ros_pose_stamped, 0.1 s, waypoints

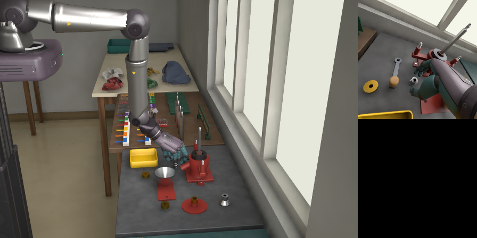R 545 92 36, 12 19 -98, 94 -34 5, 40, tips 15 20 124, 24 74 126, 7 75 126, -10 42 63, -22 40 56. Base. Camera 423 -1215 751, 10 92 -38, 99 -10 0
pose: {position: {x: 0.5453, y: 0.0924, z: 0.0365}, orientation: {x: -0.812, y: -0.573, z: -0.102, w: 0.043}}
gripper: {position: 0.0401}
thumb: {thumb_x: 0.0152, thumb_y: 0.0196, thumb_z: 0.1243}
index: {index_x: 0.0236, index_y: 0.0744, index_z: 0.1255}
middle: {middle_x: 0.0065, middle_y: 0.0749, middle_z: 0.1257}
ring: {ring_x: -0.0098, ring_y: 0.0416, ring_z: 0.0631}
little: {little_x: -0.0221, little_y: 0.0401, little_z: 0.0565}
base: {forward: 0.0000, left: 0.0000, turn_left: 0.000}

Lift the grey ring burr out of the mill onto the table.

pose: {position: {x: 0.5333, y: 0.0735, z: 0.0965}, orientation: {x: -0.840, y: -0.529, z: -0.111, w: 0.046}}
gripper: {position: 0.0753}
thumb: {thumb_x: 0.0153, thumb_y: 0.0015, thumb_z: 0.1242}
index: {index_x: 0.0236, index_y: 0.0926, index_z: 0.1255}
middle: {middle_x: 0.0065, middle_y: 0.0928, middle_z: 0.1256}
ring: {ring_x: -0.0098, ring_y: 0.0411, ring_z: 0.0652}
little: {little_x: -0.0220, little_y: 0.0400, little_z: 0.0587}
base: {forward: -0.0001, left: 0.0001, turn_left: 0.000}
